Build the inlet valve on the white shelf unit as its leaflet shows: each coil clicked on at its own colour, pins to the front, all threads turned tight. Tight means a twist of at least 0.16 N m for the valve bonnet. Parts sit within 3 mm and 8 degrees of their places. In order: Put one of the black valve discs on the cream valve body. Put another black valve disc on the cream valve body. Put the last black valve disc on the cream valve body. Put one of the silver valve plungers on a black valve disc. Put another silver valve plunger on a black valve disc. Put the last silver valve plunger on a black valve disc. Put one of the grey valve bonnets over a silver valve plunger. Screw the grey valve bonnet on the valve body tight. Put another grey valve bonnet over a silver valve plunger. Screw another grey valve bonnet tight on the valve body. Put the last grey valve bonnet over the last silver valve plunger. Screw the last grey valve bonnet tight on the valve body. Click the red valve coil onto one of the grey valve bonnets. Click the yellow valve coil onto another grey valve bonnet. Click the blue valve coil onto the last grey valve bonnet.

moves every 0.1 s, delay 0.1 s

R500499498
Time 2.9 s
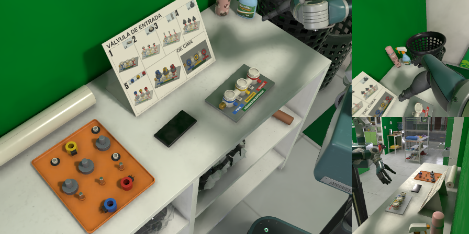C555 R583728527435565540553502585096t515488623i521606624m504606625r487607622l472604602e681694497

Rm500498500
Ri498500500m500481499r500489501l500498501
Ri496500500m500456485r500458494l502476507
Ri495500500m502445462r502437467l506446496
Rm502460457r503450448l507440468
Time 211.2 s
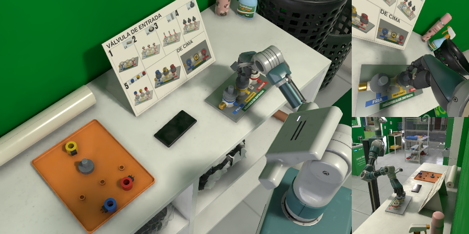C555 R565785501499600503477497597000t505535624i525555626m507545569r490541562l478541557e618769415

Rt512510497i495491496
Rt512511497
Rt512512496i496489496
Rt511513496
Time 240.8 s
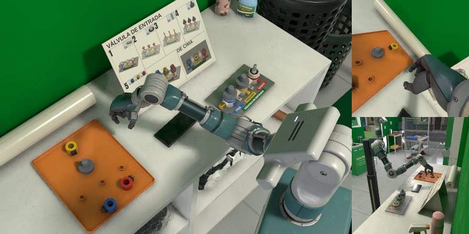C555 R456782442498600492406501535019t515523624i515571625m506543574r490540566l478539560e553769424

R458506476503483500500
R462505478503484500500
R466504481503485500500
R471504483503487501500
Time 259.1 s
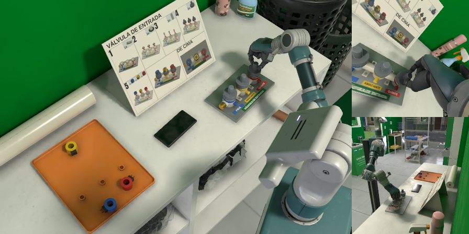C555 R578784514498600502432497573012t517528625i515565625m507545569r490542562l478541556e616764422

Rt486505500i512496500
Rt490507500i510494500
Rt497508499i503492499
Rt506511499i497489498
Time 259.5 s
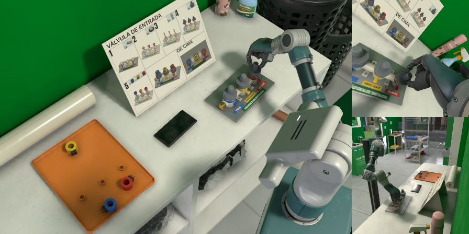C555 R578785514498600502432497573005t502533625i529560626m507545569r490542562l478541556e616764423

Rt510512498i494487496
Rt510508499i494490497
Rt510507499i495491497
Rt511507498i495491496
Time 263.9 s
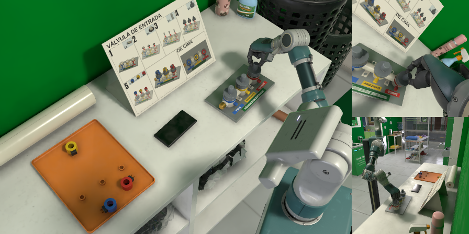C555 R578784515498600502431497573000t506536624i525558626m507545569r490542562l478541556e616764423

R500500498t512509497i495490496
Ri495489496
Rt512511496i496489495
Ri497488496
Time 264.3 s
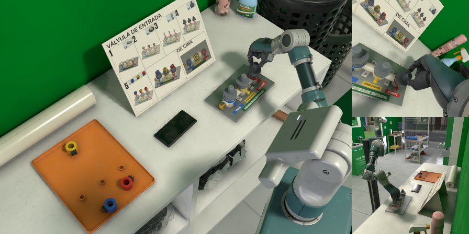C555 R578785515498600502431497573004t510534624i519561626m507545569r490542562l478541556e616764423

hold
R500499498t505498500i498501500
Rt504495500i499504500
Rt503495500
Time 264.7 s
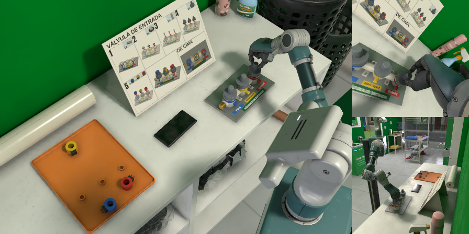C555 R578785514498600502431497573009t515531624i515563626m507545569r490542562l478541556e616764422

Rt498497500i503502500
Rt491500500i508500500
Rt487504500i512496500
Rt488506500i511494500
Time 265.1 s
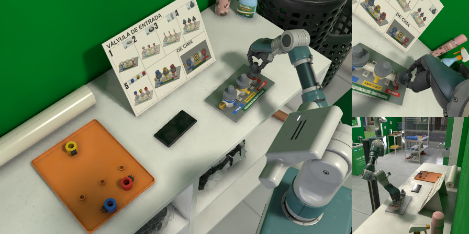C555 R578785514498600502432497573010t508529624i523564626m507545569r490542562l478541556e616764422

Rt495508500i504493499
Rt504511499i498490497
Rt509513498i494488496
Rt511508499
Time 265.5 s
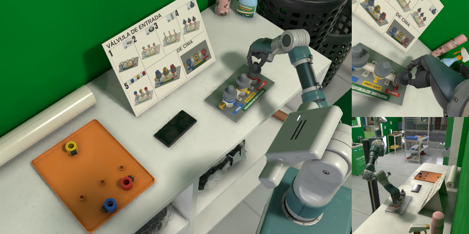C555 R578785514498600502432497573000t505538624i527557625m507545569r490542562l478541556e616764422

Ri495491497
Rt510507498i495491497
Rt510508497
Rt511509497i495490496
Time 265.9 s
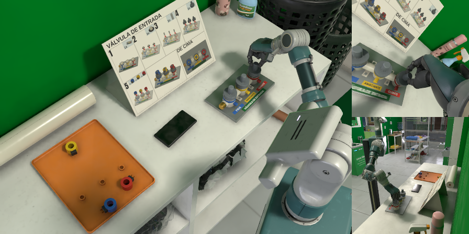C555 R578785514498600502431497573001t507536624i524559626m507545569r490542562l478541556e616764422

Rt511510497i495489496
Rt511511496i495489495
Rt510512496
Rt510513496i498488496
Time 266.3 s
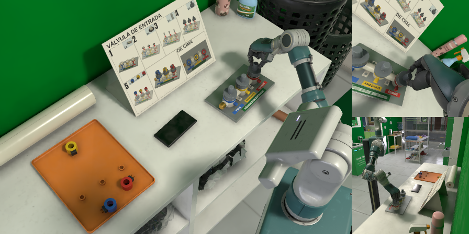C555 R578785515498600502431497573005t512533624i518561626m507545569r490542562l478541556e616764422

Rt506500500i498500500
Rt504497500i498503500
Rt502495500i499504500
Rt500497499i501503499
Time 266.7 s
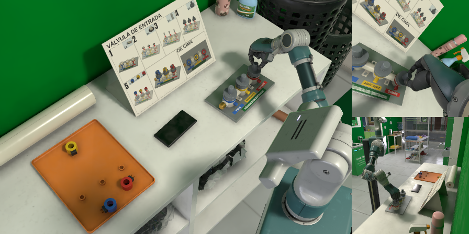C555 R578785514498600502431497573010t517530625i515564626m507545569r490542562l478541556e616764422

Rt493499500i506501500
R500500499t488503500i511497500
Rt486506500i512494500
Rt492507499i507493499
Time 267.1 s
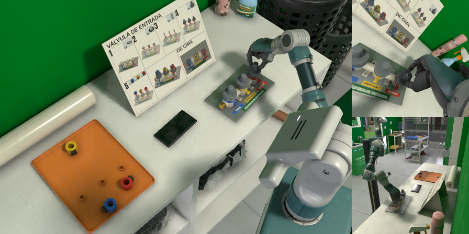C555 R578785514498600502432497573008t505531625i526562626m507545569r490542562l478541556e616764422

Rt500509499i500492498
Rt508511499i495489497
Rt510512499i494488497
Rt510507499i495491497
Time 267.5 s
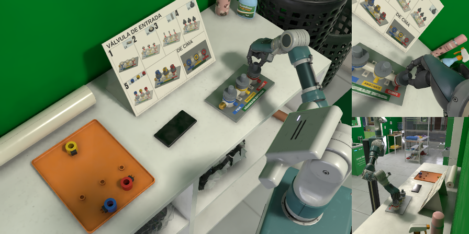C555 R578785514498600502432497573000t505538624i526557625m507545569r490542562l478541556e616764422

Rt510507499
Rt511507498i496491496
Rt511508497i495491496
Rt512509497i495490496
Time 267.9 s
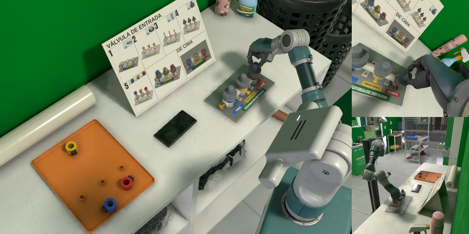C555 R578785515498600502431497573001t507535624i523559626m507545569r490542562l478541556e616764423

Ri495489496
Rt511512496
Ri498488496
hold
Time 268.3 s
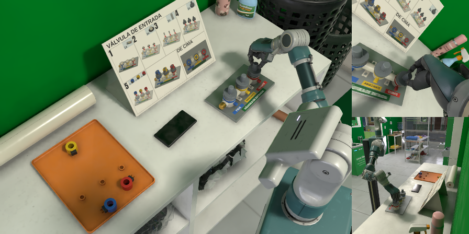C555 R578785515498600502431497573005t513533625i517561626m507545569r490542562l478541556e616764423

Rt504498500i498501500
Rt503495500i498504500
Ri499504500
Rt497498499i504503499
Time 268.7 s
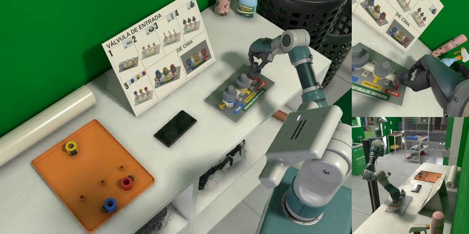C555 R578785514498600502431497573011t516529625i515564626m507545569r490542562l478541556e616764422

Rt490501500i510499500
Rt486505500i512496500
Rt489507500i509493500
Rt497508500i503492499
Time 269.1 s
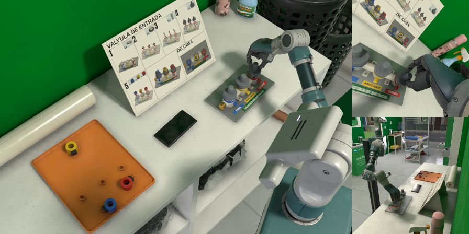C555 R578785514498600502432497573006t503532624i528561626m507545569r490542562l478541556e616764422

Rt505511499i497490498
Rt510512498i494488496
Rt511507499i495491497
Ri495491497
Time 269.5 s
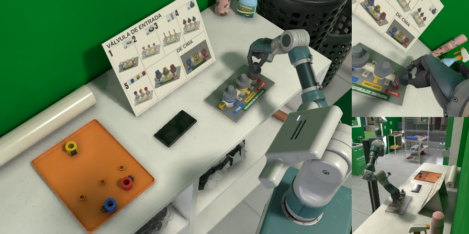C555 R578785514498600502431497573000t505538624i526557626m507545569r490542562l478541556e616764422

Rt510507498
Rt510508498i495490496
Rt511509497
Rt511510496i495489495
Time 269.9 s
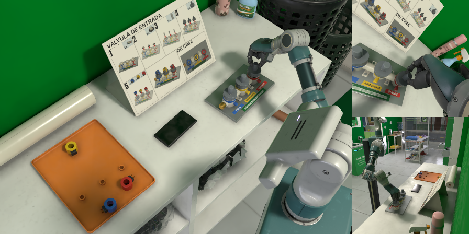C555 R578785515498600502431497573002t508535625i523559626m507545569r490542562l478541556e616764422

Rt511511496i495489495
Rt510512496
Rt509513496
Rt505500500i499501500
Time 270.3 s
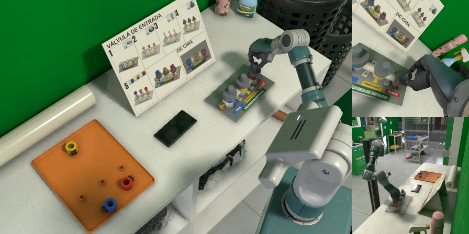C555 R578785515498600502431497573006t514532625i516561626m507545569r490542562l478541556e616764422

Rt504497500i499503500
Rt503496500i499504500
Rt498497499i501503499
Rt491499500i507501500
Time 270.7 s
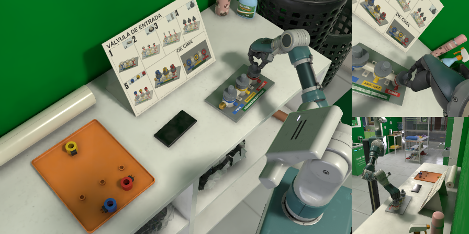C555 R578785514498600502432497573011t517529624i516565625m507545569r490542562l478541556e616764422

Rt487503500i512497500
Rt487506500i512494500
Rt494508499i506493499
Rt502510499i498491498
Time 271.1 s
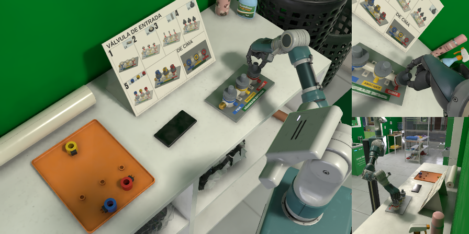C555 R578785514498600502432497573004t502533624i529560625m507545569r490542562l478541556e616764422

Rt508512498i494488497
Rt509511499i494488497
Rt510507499i495491497
Rt511507499
